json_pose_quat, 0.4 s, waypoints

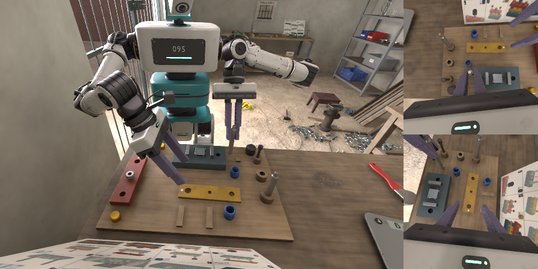R 562 7 1004, 6 48 -87, 99 -14 -1, 70. L 450 171 1029, 43 0 -90, 0 -100 0, 15. Base. Camera 920 21 1390, -80 8 -60, 8 100 3
{"right": {"position": [0.562, 0.007, 1.004], "rotation": [0.169, -0.731, -0.635, -0.185], "gripper": 0.070}, "left": {"position": [0.450, 0.171, 1.029], "rotation": [0.002, -0.976, -0.001, -0.219], "gripper": 0.015}, "base": [0.000, 0.000, 0.000]}

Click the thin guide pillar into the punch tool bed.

{"right": {"position": [0.581, -0.001, 1.006], "rotation": [0.165, -0.733, -0.633, -0.189]}, "left": {"position": [0.426, 0.136, 1.012], "rotation": [0.000, -0.976, -0.001, -0.217], "gripper": 0.007}}
